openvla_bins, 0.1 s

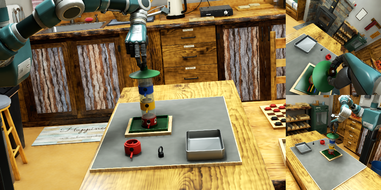R 1 -121 1645, 10 95 30, -17 31 -94, 29, tips 15 25 124, 24 69 126, 6 70 126, -10 40 65, -21 39 58. Base. Camera 644, -10 -95 -30

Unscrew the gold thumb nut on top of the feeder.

128 128 128 128 117 124 70 128 127 128 128 130 128 128 130 128 128 128 128 128 128 128 128 128 128
